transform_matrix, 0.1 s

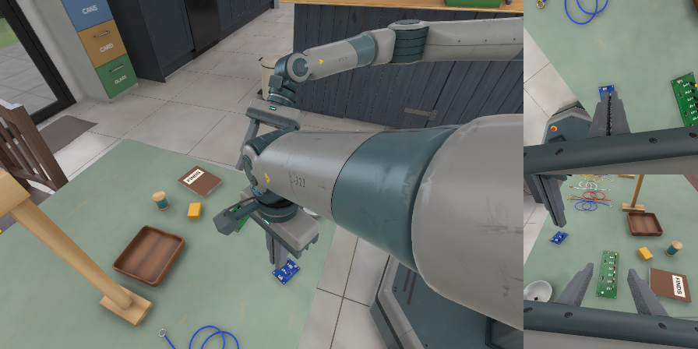R 685 307 92, -1 75 -66, 100 1 0, 66. L 529 462 59, 0 0 -100, 96 -27 0, 3. Camera 402 679 544, 40 -58 -71, -85 -53 -5
right matrix: -0.005 1.000 -0.009 0.685 0.661 0.010 0.751 0.307 0.751 -0.003 -0.661 0.092; gripper: 0.066
left matrix: 0.268 0.963 -0.002 0.529 0.963 -0.268 -0.002 0.462 -0.003 -0.002 -1.000 0.059; gripper: 0.003

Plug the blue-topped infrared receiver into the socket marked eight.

right matrix: -0.005 1.000 -0.010 0.686 0.660 0.010 0.751 0.306 0.751 -0.003 -0.660 0.092
left matrix: 0.269 0.963 -0.003 0.523 0.963 -0.269 -0.003 0.438 -0.004 -0.002 -1.000 0.047; gripper: 0.000
